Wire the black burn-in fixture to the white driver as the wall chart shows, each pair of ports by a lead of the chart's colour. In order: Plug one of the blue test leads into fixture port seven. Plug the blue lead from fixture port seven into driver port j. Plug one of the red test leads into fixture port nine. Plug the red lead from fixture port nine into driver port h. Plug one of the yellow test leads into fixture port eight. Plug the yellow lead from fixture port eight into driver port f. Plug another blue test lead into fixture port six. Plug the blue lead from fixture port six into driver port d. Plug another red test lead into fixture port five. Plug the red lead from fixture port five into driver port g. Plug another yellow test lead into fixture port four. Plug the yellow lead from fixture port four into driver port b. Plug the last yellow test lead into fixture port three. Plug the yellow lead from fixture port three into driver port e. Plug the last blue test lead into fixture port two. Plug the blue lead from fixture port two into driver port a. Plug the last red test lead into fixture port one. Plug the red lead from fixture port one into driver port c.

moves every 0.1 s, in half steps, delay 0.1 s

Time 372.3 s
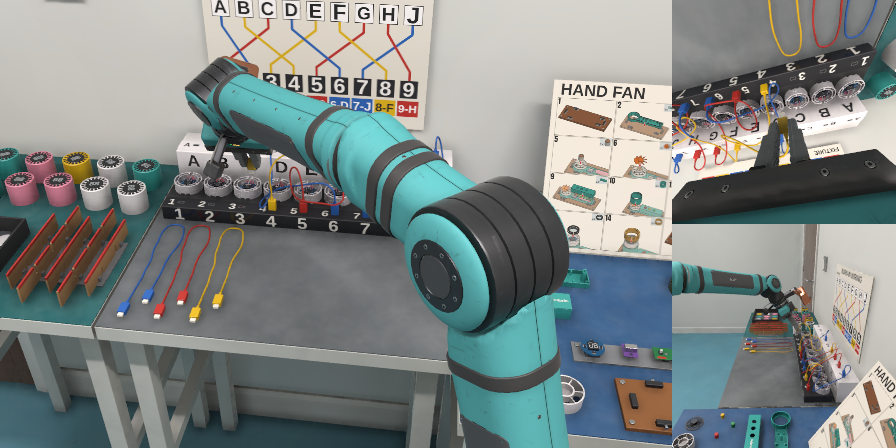C536 R461668527509582557401500514013

R443498615551500494500
R445504614548498493500
R450514611543498493500
R456522605539500494500
R465526589533500496500
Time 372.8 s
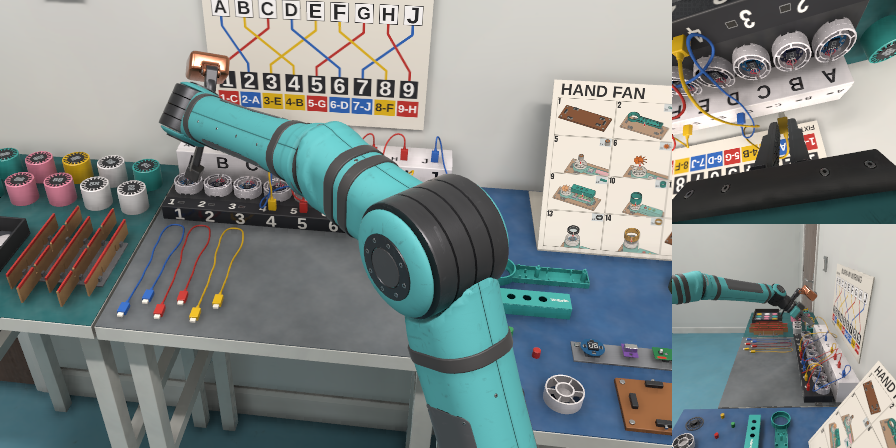C536 R450669549512560579401500514013

R473524572526500495500
R484516546
R494508523509500499500
hold
hold
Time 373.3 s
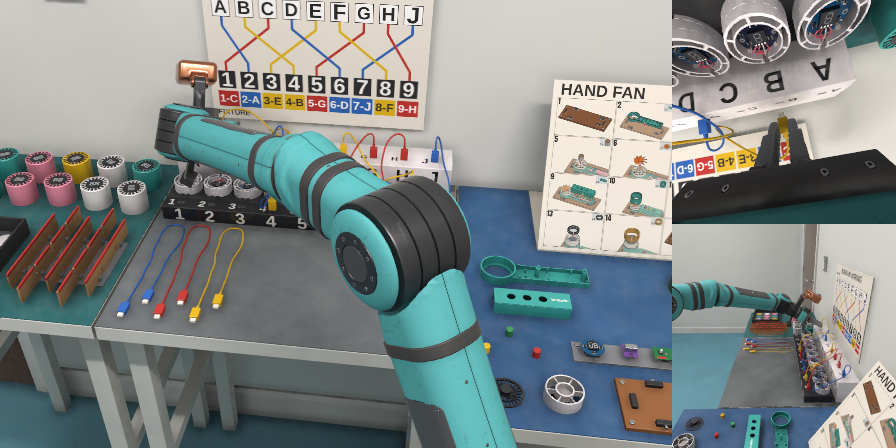C536 R445673561513548587401500515013

hold
hold
R502504499
R502510499
R502516499
R502516499
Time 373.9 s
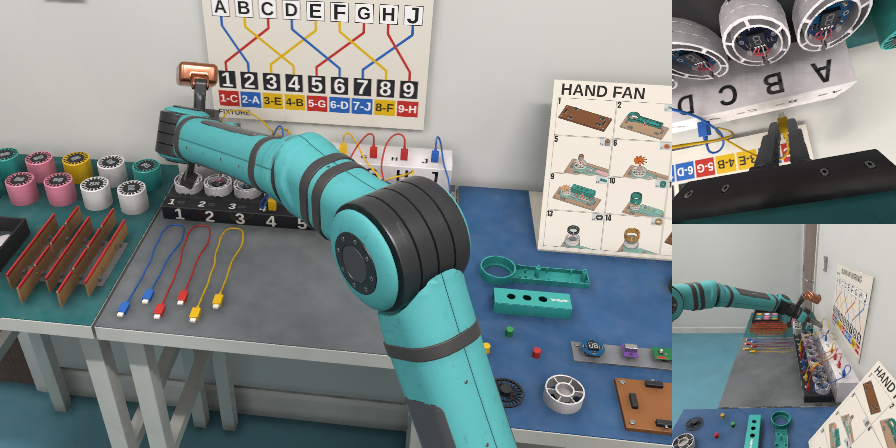C536 R445674561513548587401500515013

R502516499
R501516497
R502516499
R502518499
R502524499
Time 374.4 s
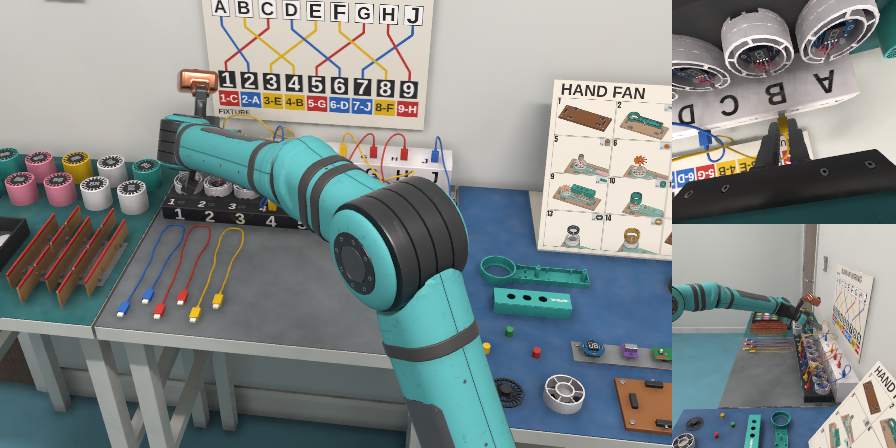C536 R445677561513547587401500515013

R502532499
R502532499
hold
hold
hold
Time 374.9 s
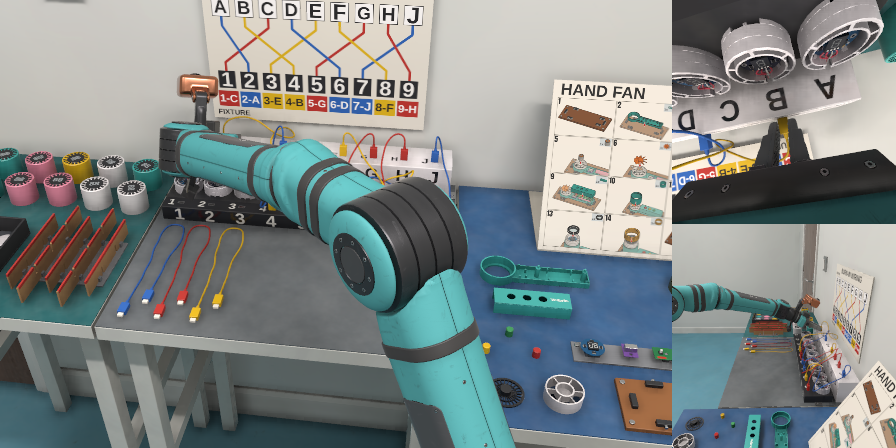C536 R445678560513545588401500514013

R503508501493500500500
R503496501
R503494501
hold
hold
hold
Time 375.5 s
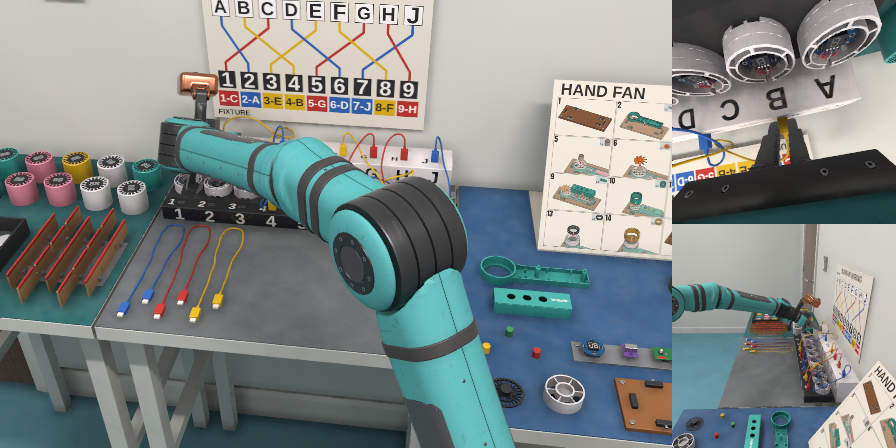C536 R445678561513548587401500514013

R502494499500500500511
hold
hold
hold
R501496494
R499490477491500501500
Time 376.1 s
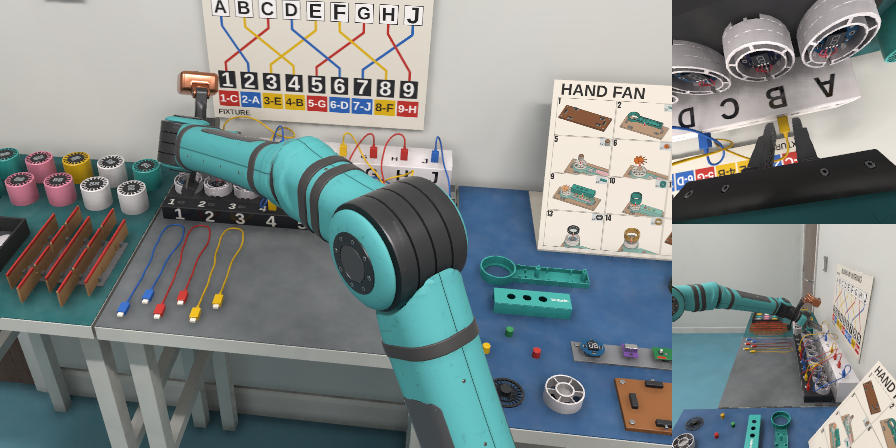C536 R445678561513548587401500514024

R496484453481500503500
R489474424468500506500
R485470403459498507500
R482468388452498507500
R482472383449498506500
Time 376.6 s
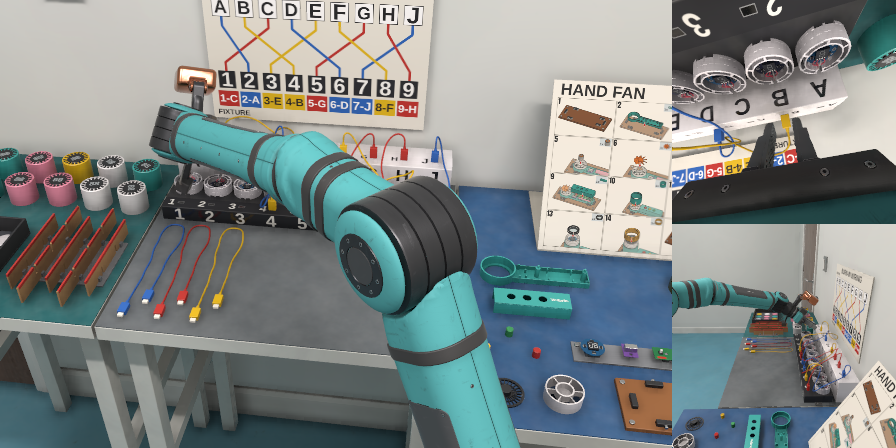C536 R444675552512559580401500514024

R485478381448498508500
R488488382448498508500
R493498386449500509500
R494506387449500509500
R498516390448500508500
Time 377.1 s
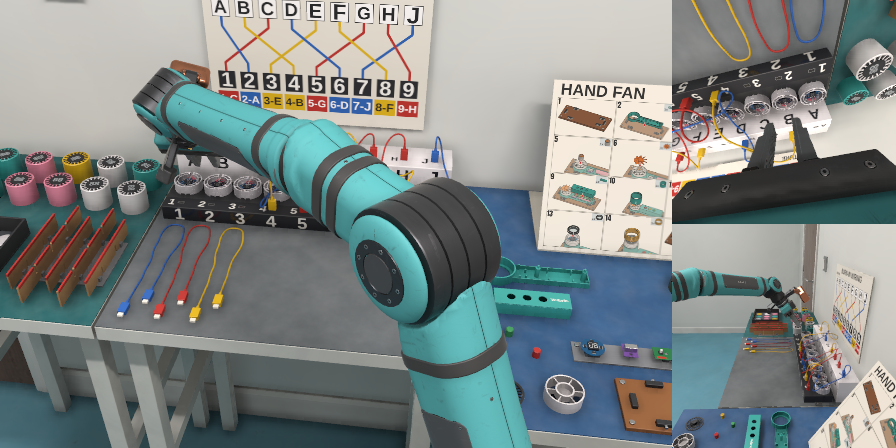C536 R441672529508582556401501513024

R501520390448498508500
R502522392448498508500
R503524394448500508500
R503524394448500508500
R504524392448500508500
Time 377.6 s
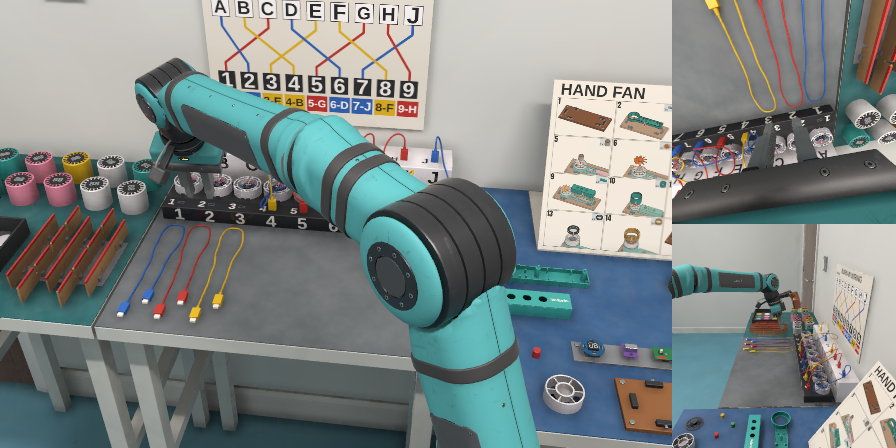C536 R441676508504597526401501512024

R503522391448500508500
R503520391448500508500
R503518391448500508500
R504518392448500508500
R504518392448500508500
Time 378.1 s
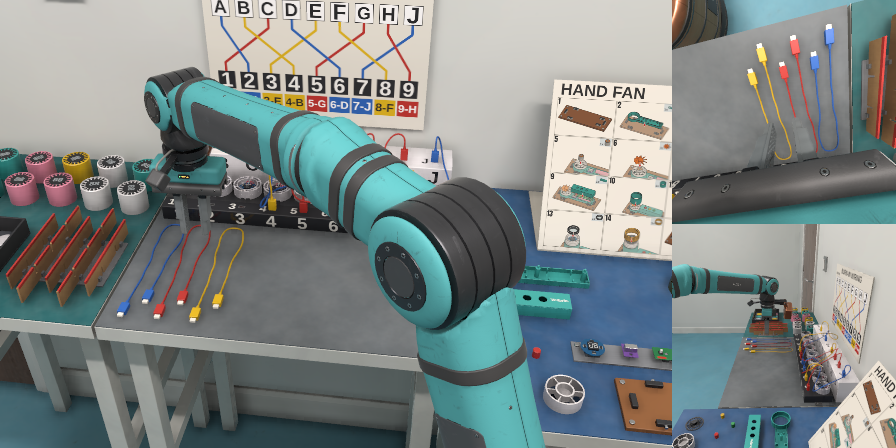C536 R441680488499600492401500512024

R504520395449500506500
R505532401451500505500
R504544414457500507500
R504556440469500503500
R504558466
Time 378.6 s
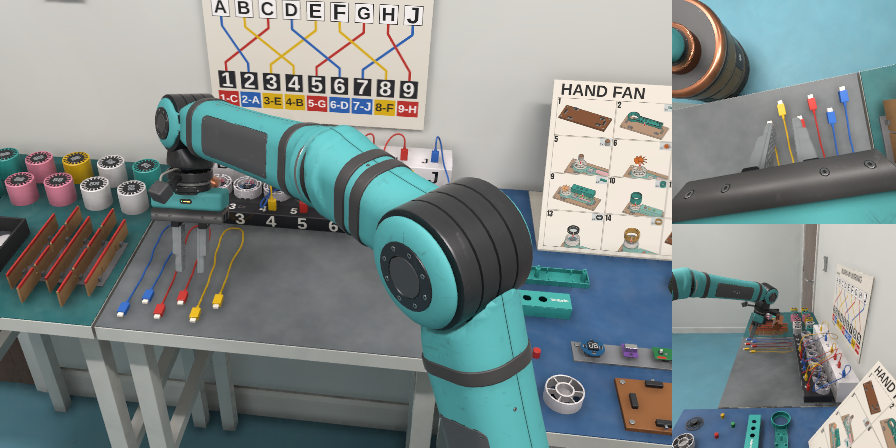C536 R442685468495592461401500511024

R503544486
hold
hold
hold
hold
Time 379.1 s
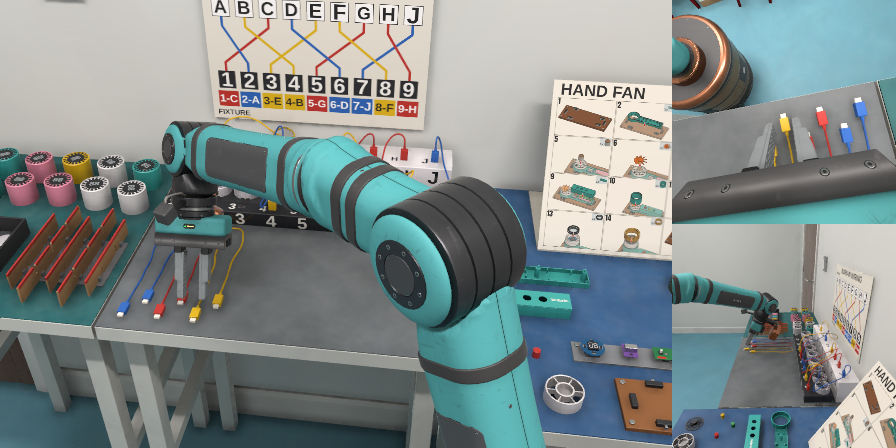C536 R442694464495588454401500511024

R502516499
R502534499
R502544496
R502540496
R502526496
R502512499
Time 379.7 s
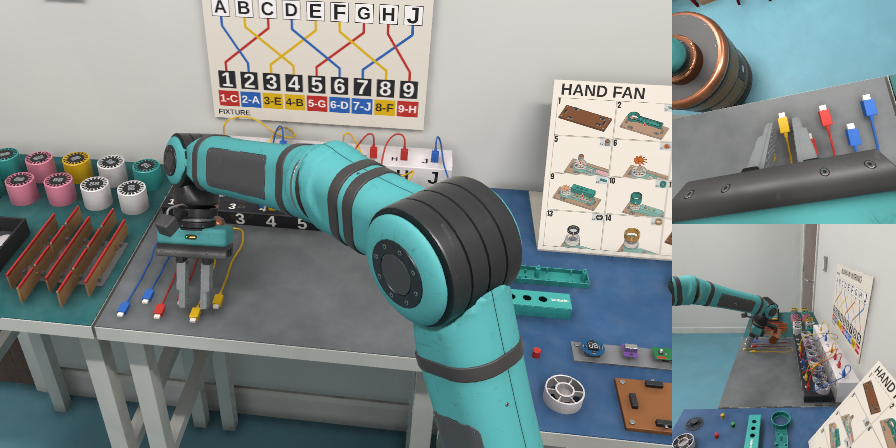C536 R442699464495588453401500511024

hold
R502498499500500500476
hold
hold
hold
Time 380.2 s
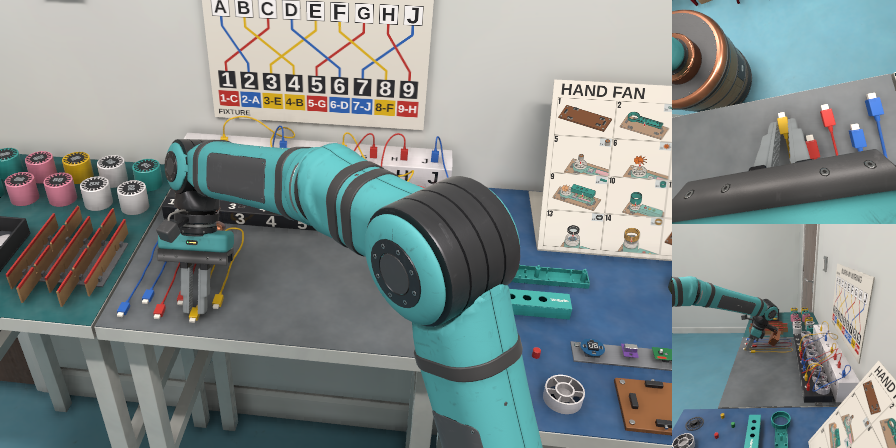C536 R442701464495588453401500511013

R501494502503500501500
R503478508509500499500
R503460515521500499500
R505450530531500497500
R507450543542500495500
R508464557546500494500
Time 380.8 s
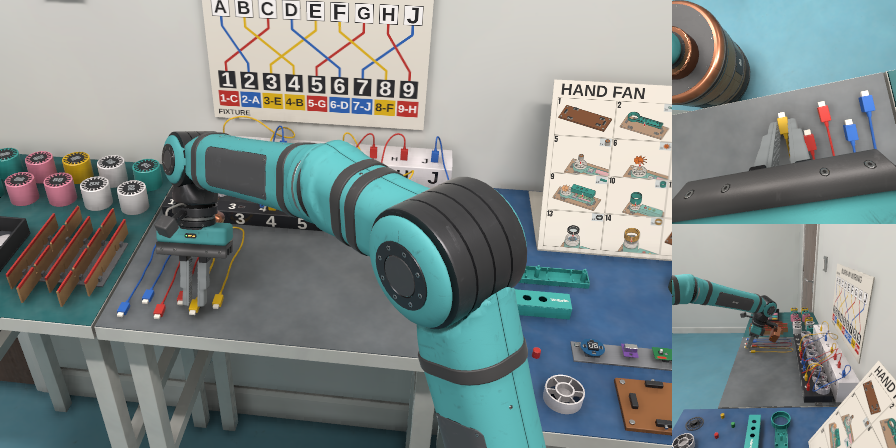C536 R442697466496592460401500511013

R506474565549500492500
R508480568549500492500
R508480571549502492500
R509482573551502494500
R509480573551502494500
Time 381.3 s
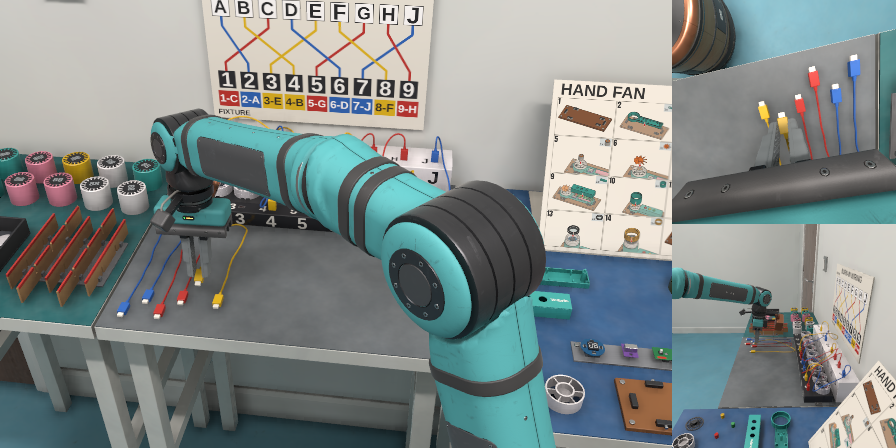C536 R443692478500600491401501512013

R509480573551500494500
R509478573551500494500
R508478571552500492500
R508476571552500492500
R508476571552500492500
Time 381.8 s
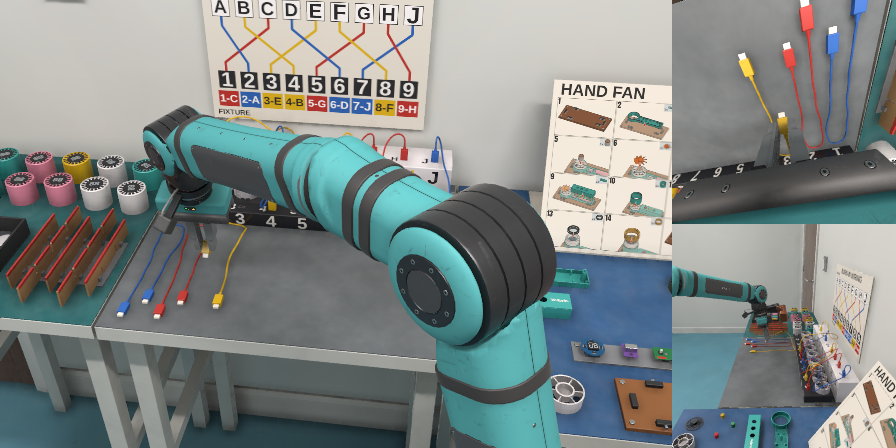C536 R445688492504597524401501513013

R508476571549500492500
R508476571549500492500
R509476570549500492500
R509476570551500494500
R513480568551502494500
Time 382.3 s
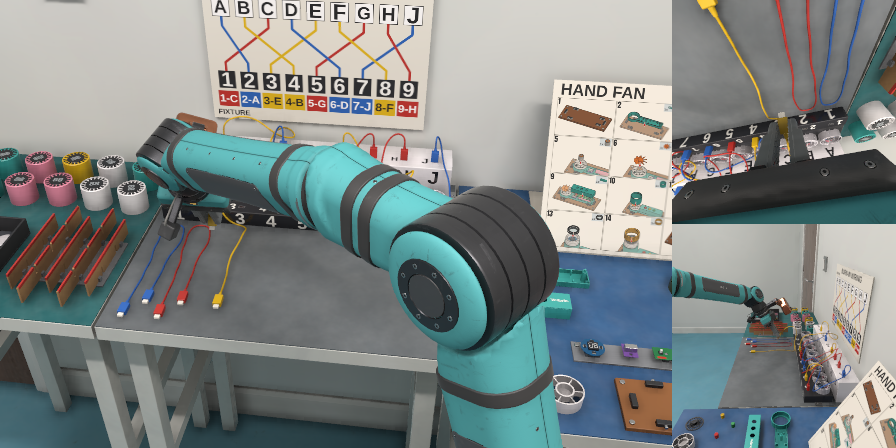C536 R446684506508584554401501513013

R520488568548502493500
R526500566546500494500
R534512568542500495500
R541522564539500494500
R541524557533500496500
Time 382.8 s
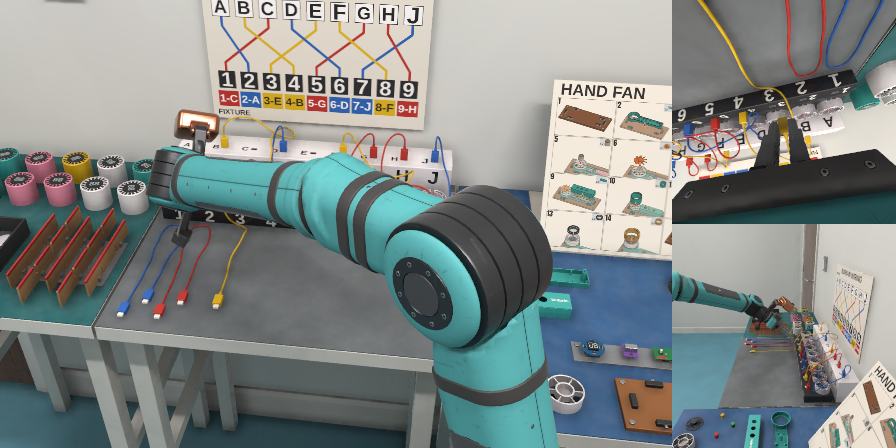C536 R449682519511562577401500514013

R538522547528500496500
R524512530
hold
hold
hold
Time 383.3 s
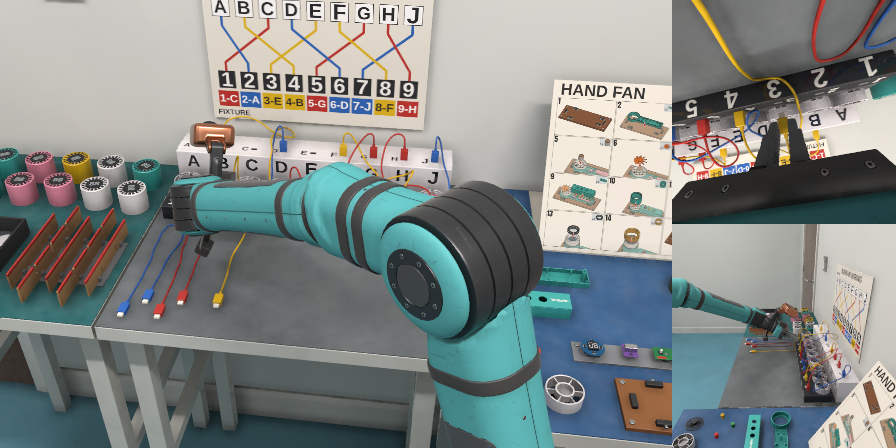C536 R455687528512548587401500514013

hold
R504506500
R504512500
R504518500
R502518499
R502516499
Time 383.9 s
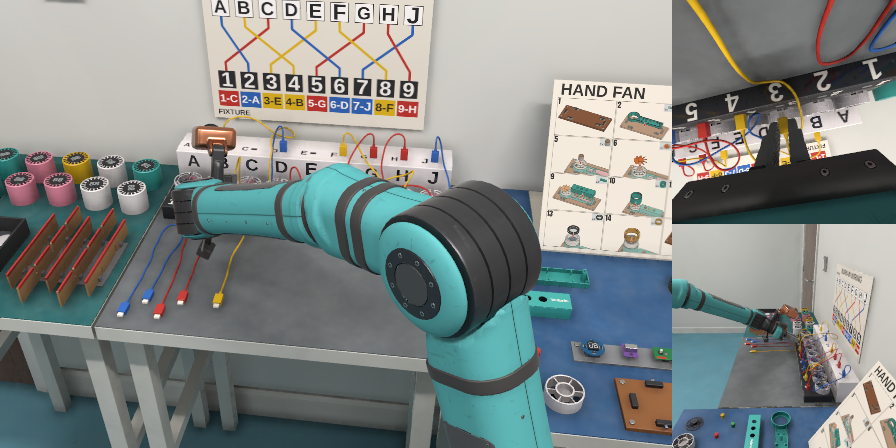C536 R455688529512548587401500514013

R502514499
R502516499
R502518499
R502524499500500500500
R502530499
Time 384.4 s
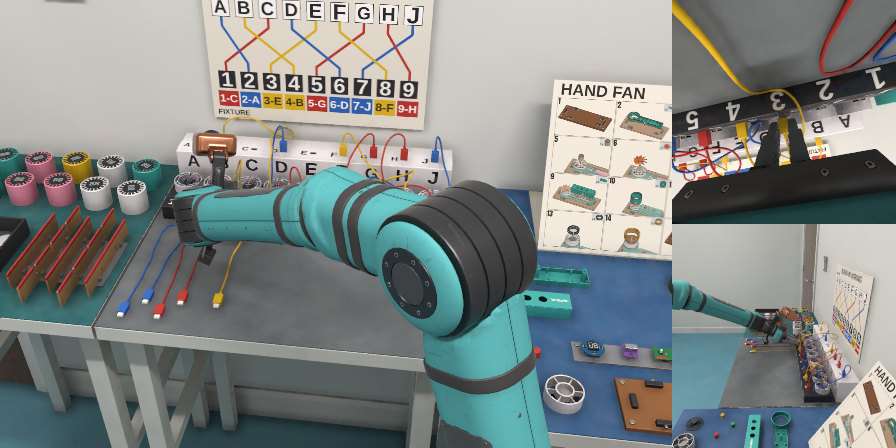C536 R455691529512547588401500514013

R502530499
hold
hold
hold
R503508501
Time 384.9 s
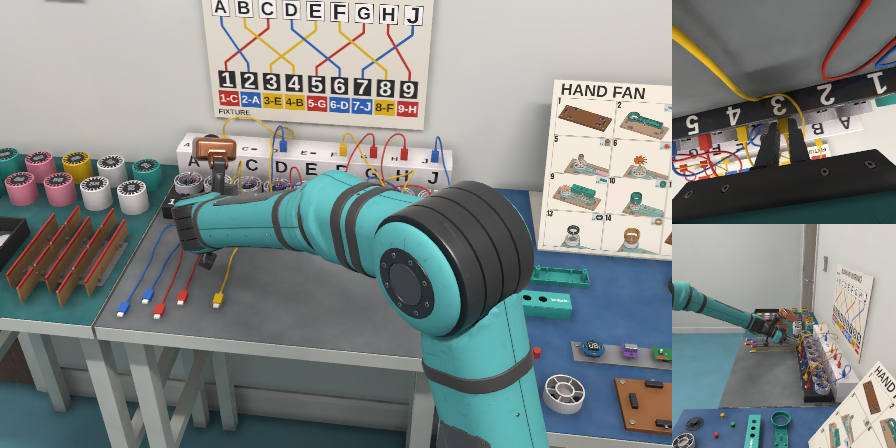C536 R455692528512545589401500514013

R503498501
R503494501
hold
hold
hold
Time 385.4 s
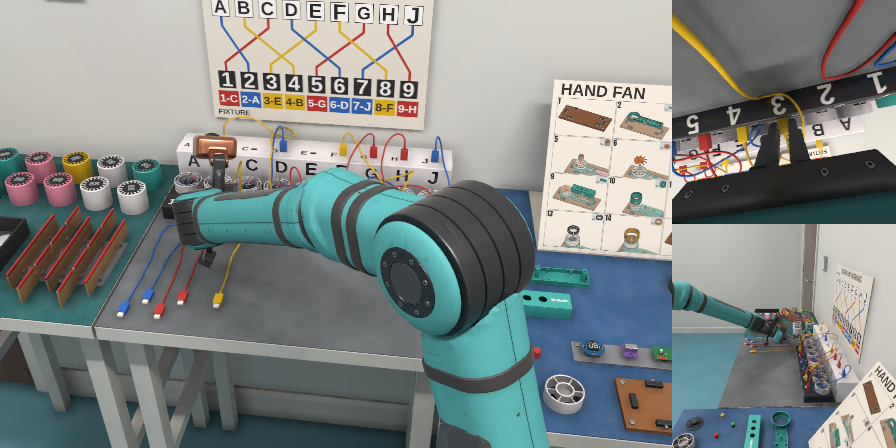C536 R455692529512547587401500514013

R502494499500500500511
hold
hold
hold
R501496494
R499492477491500501500
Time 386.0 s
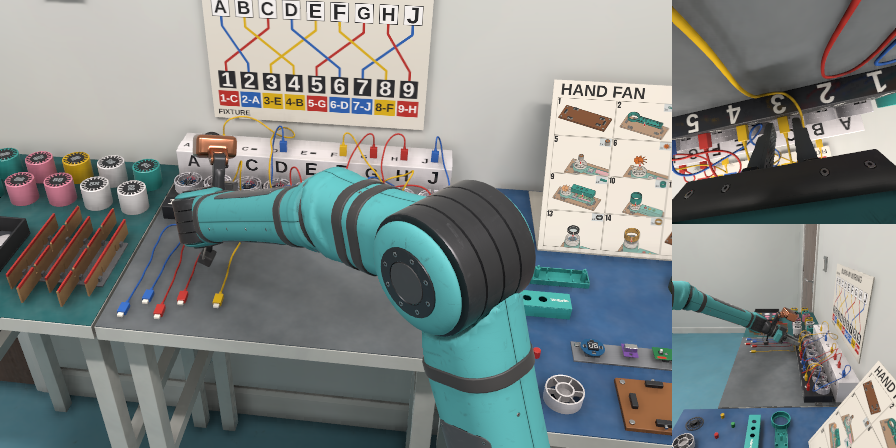C536 R455692529513548587401500514024

R496486457481500503500
R494484439467500504500
R492486432458498505500
R493492433452498507500
R494494435451498508500
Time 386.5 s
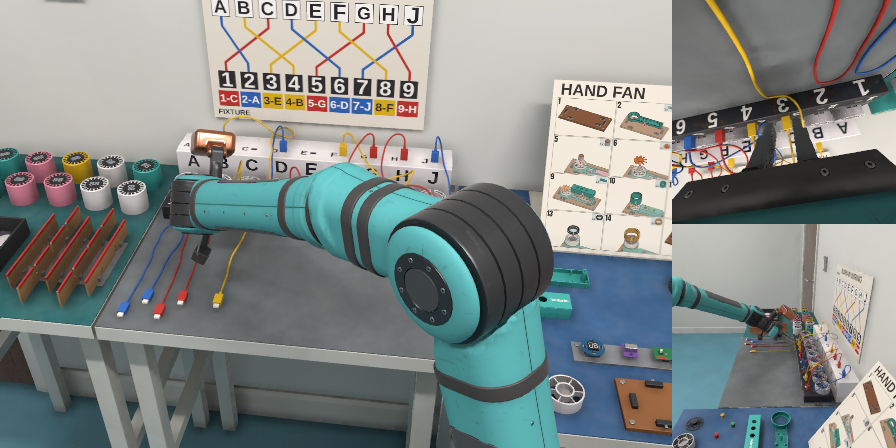C536 R454690520512561578401501514024

R494496439449500509500
R494496439449500509500
R494496439449498509500
R494496439449498509500
R496494438448498508500
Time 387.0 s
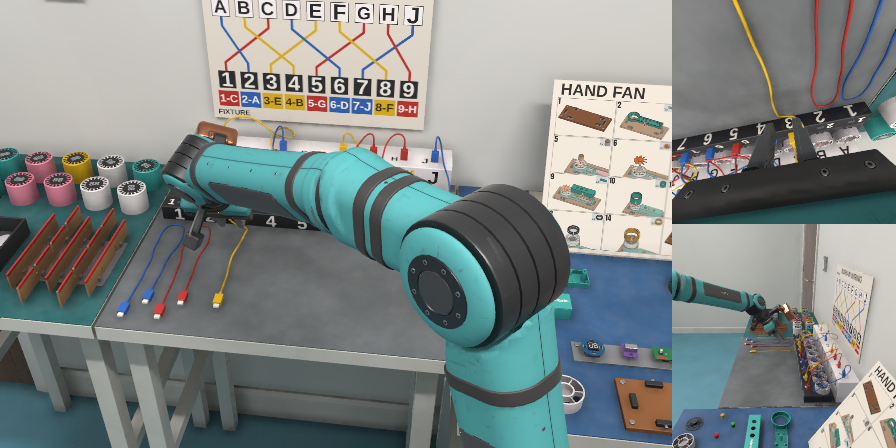C536 R453690508508584554401501513024

R496494438448500508500
R496494438448500508500
R493492438451500508500
R494492439451500508500
R496492438449498506500
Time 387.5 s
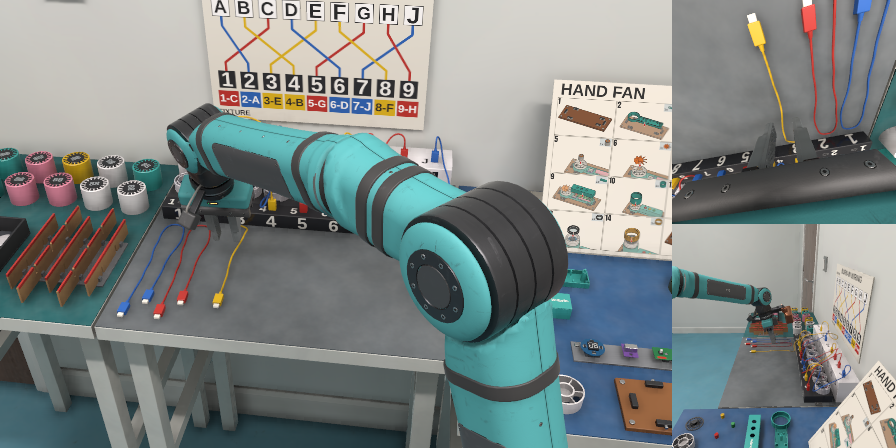C536 R452689497503597522401501512024

R496490438448498508500
R496490438448498508500
R496488438448500508500
R498488437449500506500
R499488439449500506500
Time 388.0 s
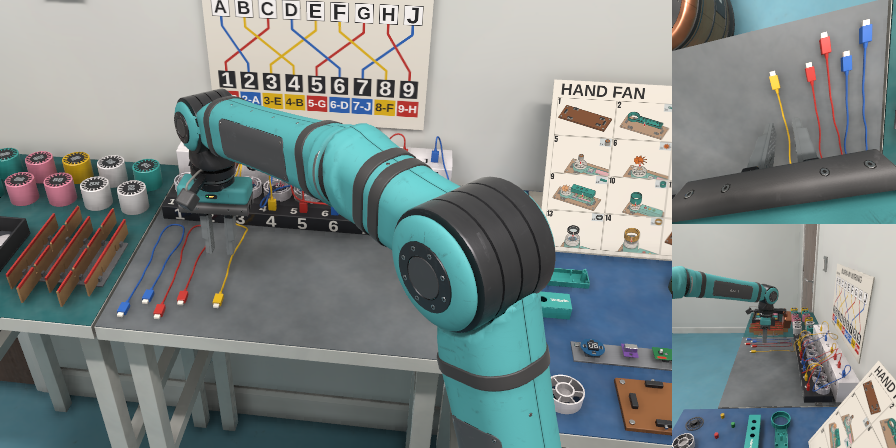C536 R451687485499599489401500511024

R497488440449500506500
R498500444452500507500
R498516449456500505500
R499536462469500503500
R500548478
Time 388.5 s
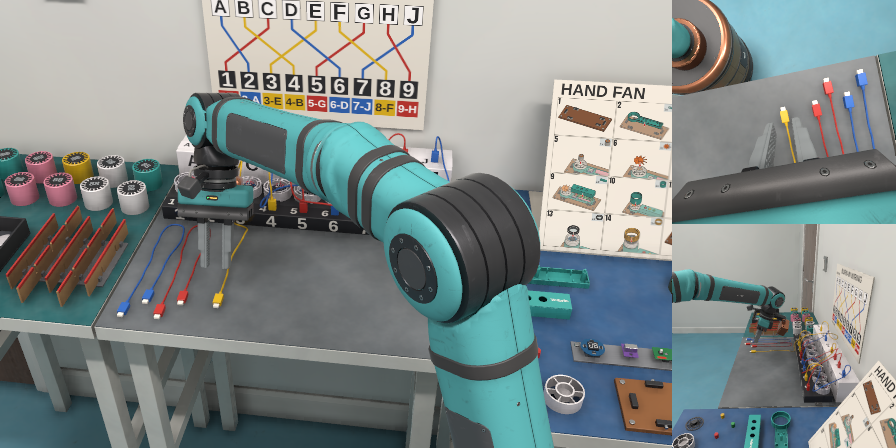C536 R451687474495591458401500511024

R501538490
R502522496
hold
hold
hold
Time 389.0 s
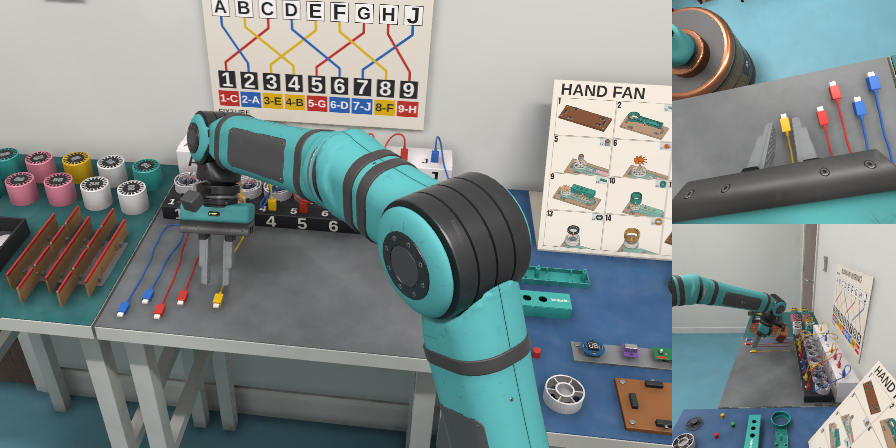C536 R450694472495588454401500511024

hold
R502516499
R502532499
R502544499
R502540499
R502526499
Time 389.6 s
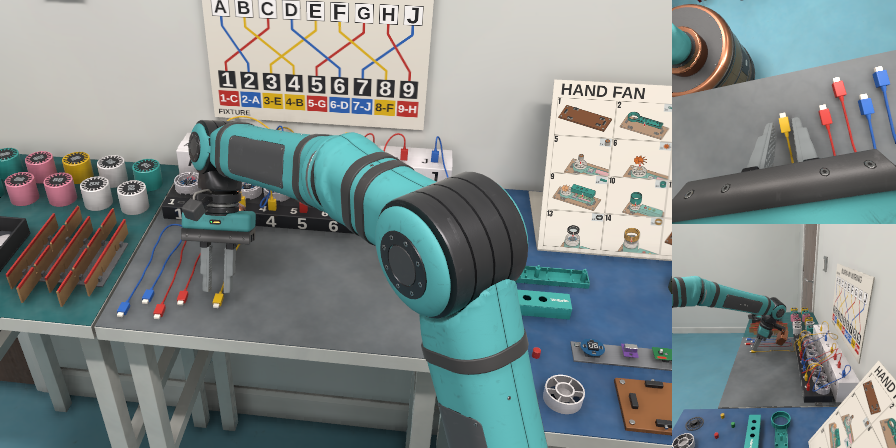C536 R451698472495588454401500511024

hold
hold
R502498499500500500476
hold
hold
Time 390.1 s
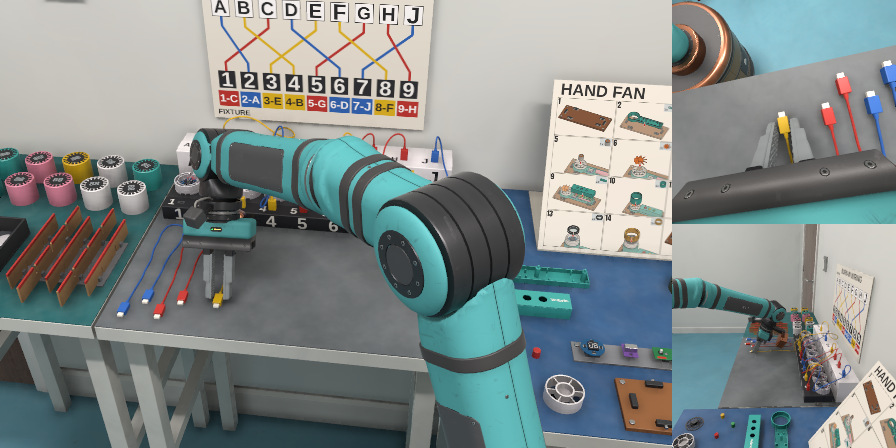C536 R451701472495588454401500511013

R502498499
R503494501
R504474509509500499500
R507452522519500497500
R515432538533500496500
R525426553542502495500
R533430567546502494500
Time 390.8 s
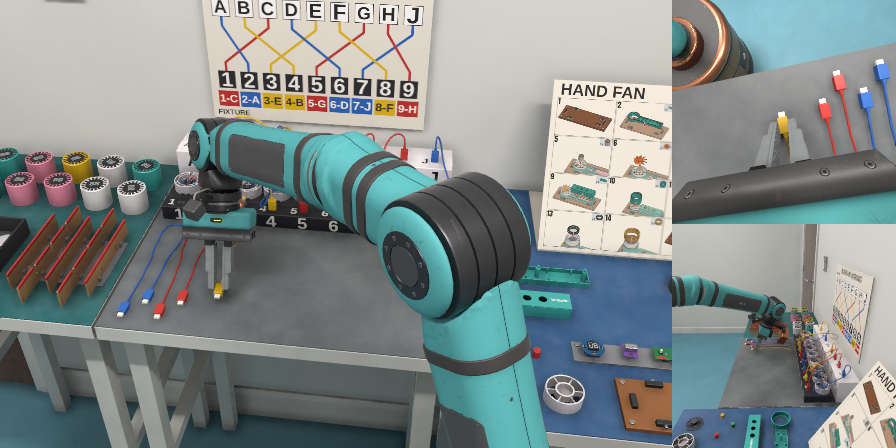C536 R451696475496592460401500511013

R539436572548502493500
R543442577549500492500
R544442579551500494500
R545442581551500494500
R544442579551500494500
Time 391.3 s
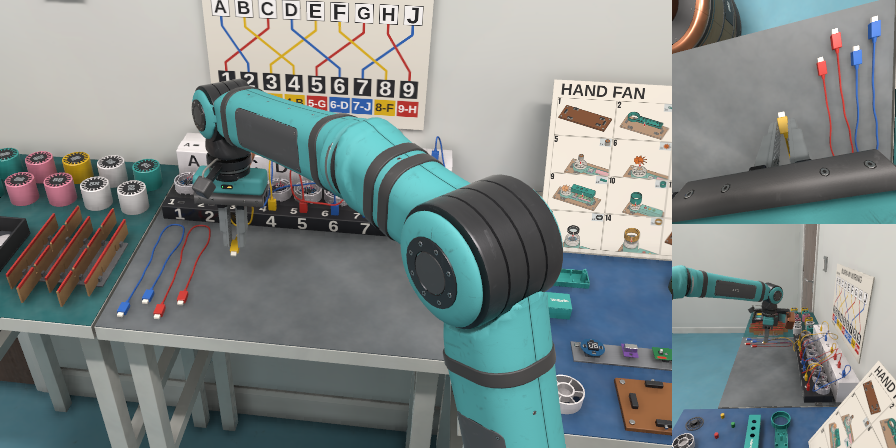C536 R458684489500600490401501512013

R544444579549500492500
R545446581549500492500
R546450582551500494500
R547456584552502492500
R546464587552502492500
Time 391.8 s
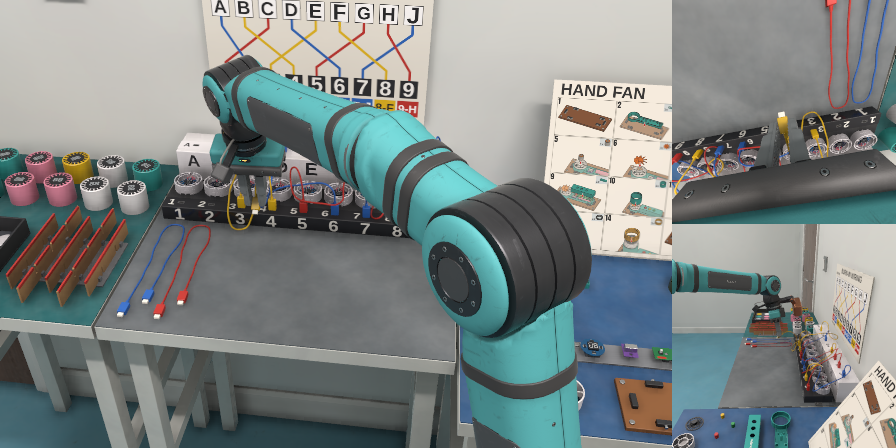C536 R466674505503597523401501512013

R546472589551502491500
R546480594549500492500
R547486596549500492500
R548490597551500494500
R547492596551500494500
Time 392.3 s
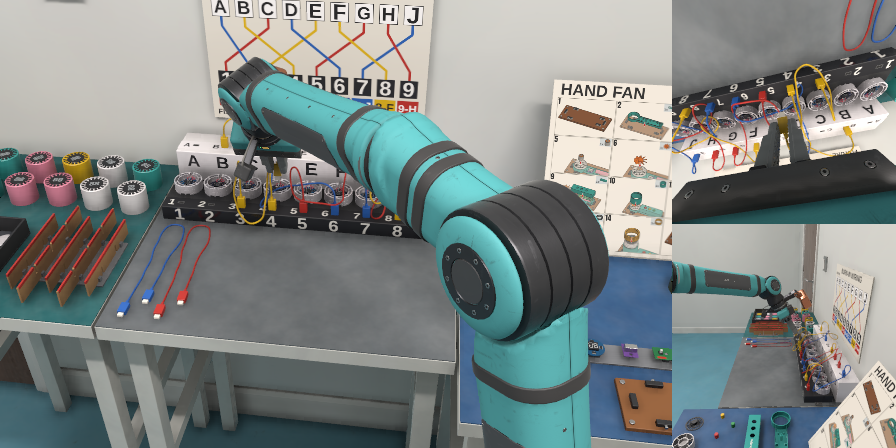C536 R475669522508584553401501513013

R547496596551500494500
R547502596548500493500
R545512595545500492500
R542524594542500495500
R537528583534500494500
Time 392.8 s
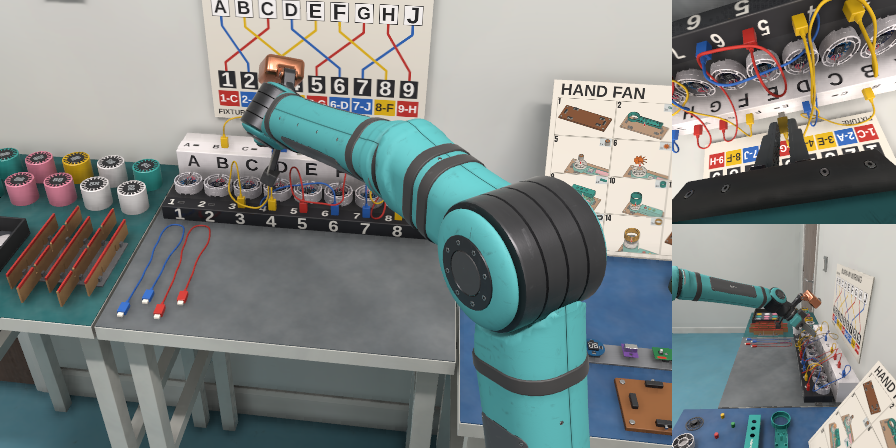C536 R483668541511563577401500514013

R529526567527500497500
R519516540518500498500
R511506521
hold
hold
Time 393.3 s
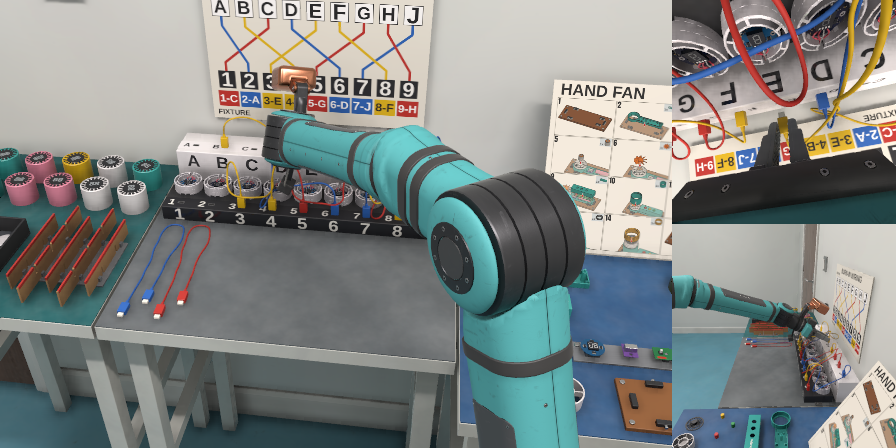C536 R488673554512548587401500514013

hold
hold
R501504497
R501510497
R501516497
R501518497
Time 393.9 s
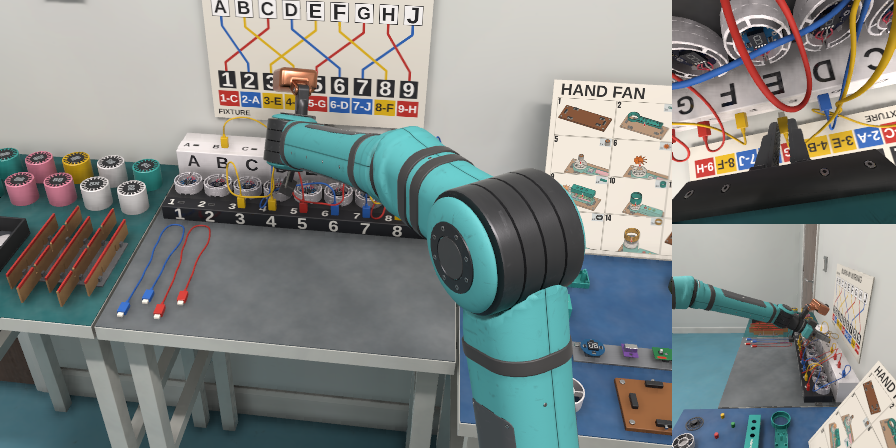C536 R489674554512548587401500514013

R501516497
R501516497
R499516498
R500518500
R500526500
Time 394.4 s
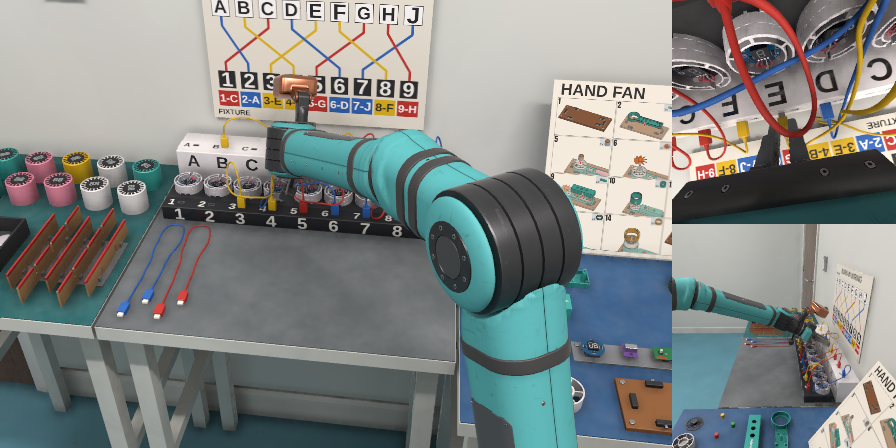C536 R489677554512547588401500514013

R502532499
hold
R502522499
hold
hold
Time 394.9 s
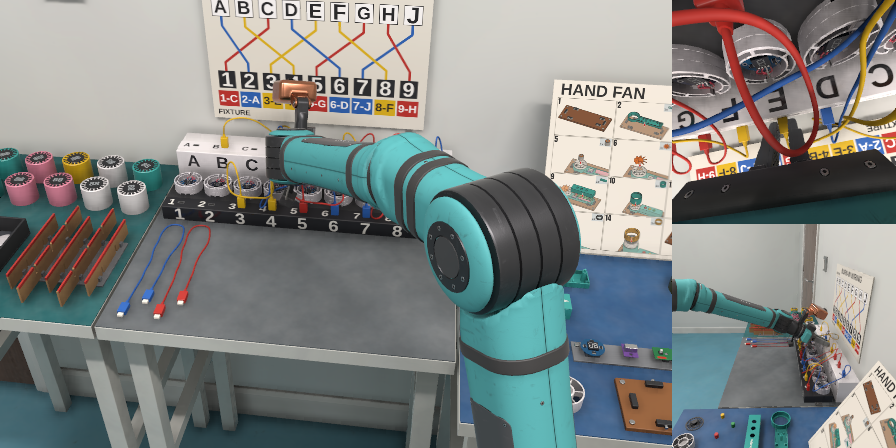C536 R488678554512545588401500514013

R502508499
R502498499
R502494499
hold
hold
